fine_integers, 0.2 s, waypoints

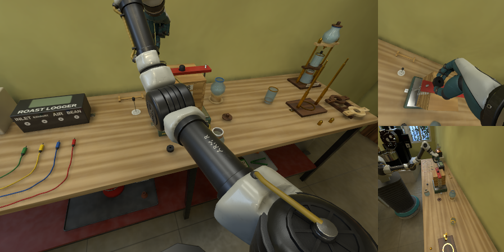R 647 -404 374, 0 0 -100, 76 -64 0, 24, tips 16 26 124, 23 66 126, 6 64 125, -10 43 56, -22 42 51. Base. Head -42 40. Camera 100 -60 602, 51 -51 -69, -67 -74 6
64702,-40378,37426,28487,13239,-40,2419,1594,2562,12442,2330,6555,12582,558,6409,12513,-1012,4286,5604,-2196,4218,5097,0,0,0,-7329,6975

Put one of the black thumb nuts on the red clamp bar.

64807,-40262,35443,28022,14235,-52,940,1697,3542,12247,2239,5905,12428,644,6047,12388,-1023,4309,5586,-2139,4178,5092,6,-3,-2,-7322,6977
